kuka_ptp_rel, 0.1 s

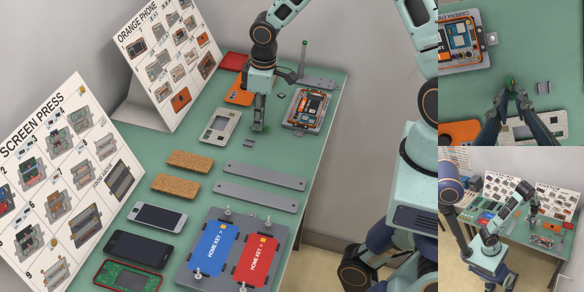R joints 39 40 22 110 -26 35 -5, 463 -166 29, 0 -1 -100, -11 99 -1, 15. Torso joints 400. Base. Camera 177 984 933, 25 -72 -64, -94 -34 2

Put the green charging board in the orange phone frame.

PTP_REL {A1 -0.02, A2 0.07, A3 -0.03, A4 -0.03, A5 -0.02, A6 -0.03, A7 0.01}
